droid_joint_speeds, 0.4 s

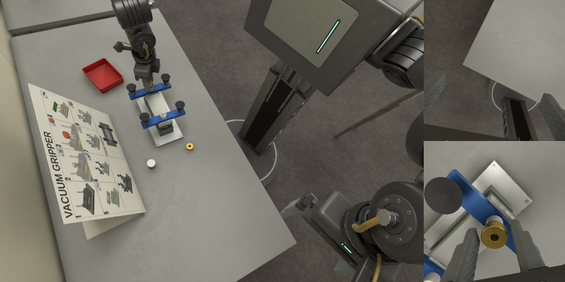R joints 95 45 -115 118 -70 -6 29, 441 -302 150, 0 0 -100, -74 -68 0, 37. L joints 138 33 -133 94 -75 37 141, 532 342 434, 0 0 -100, 0 -100 0, 110. Torso joints 839. Base. Camera 714 206 840, -38 -25 -89, -73 67 12

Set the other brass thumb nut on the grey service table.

[-0.01, 0.01, 0.02, 0.01, -0.01, -0.02, 0.12, 0.67, 0.00, 0.00, 0.00, 0.00, 0.00, 0.00, 0.00, 0.00, 0.000, 0.000, 0.000, 0.000]
